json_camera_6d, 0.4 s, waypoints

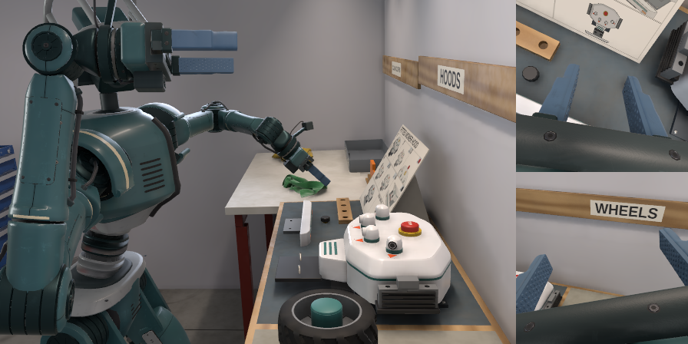R -40 -148 625, 100 -2 9, 9 -2 -100, 110. L 184 19 1409, 73 63 25, 12 23 -96, 46. Base. Camera 550, -7 -97 -24
{"right": {"position": [-0.040, -0.148, 0.625], "rotation": [-0.019, -1.000, 0.015, 0.085, -0.017, -0.996], "gripper": 0.110}, "left": {"position": [0.184, 0.019, 1.409], "rotation": [0.668, -0.739, -0.092, 0.124, 0.232, -0.965], "gripper": 0.046}, "base": [0.000, 0.000, 0.000]}

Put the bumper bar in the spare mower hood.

{"right": {"position": [-0.041, -0.148, 0.625], "rotation": [-0.019, -1.000, 0.015, 0.085, -0.017, -0.996], "gripper": 0.110}, "left": {"position": [0.174, 0.042, 1.450], "rotation": [0.566, -0.795, 0.219, 0.549, 0.165, -0.819], "gripper": 0.046}, "base": [0.000, 0.000, 0.000]}
